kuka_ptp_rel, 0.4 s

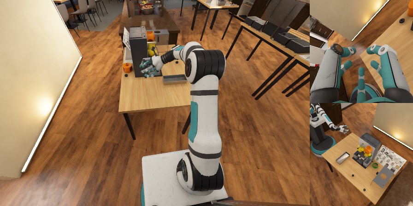R joints 6 38 80 62 72 73, 720 144 320, 15 83 -53, -17 -51 -84, 54, tips 0 -35 146, 33 -11 147, 20 28 147, -20 28 147, -33 -11 146. Torso joints 603. Base. Head -9 52. Camera 17 175 823, 61 -9 -78, -15 -99 0

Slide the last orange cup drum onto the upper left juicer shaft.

GRIP(53.8)
SET_base({forward 13.1, left 123.8, turn_left -8.37})
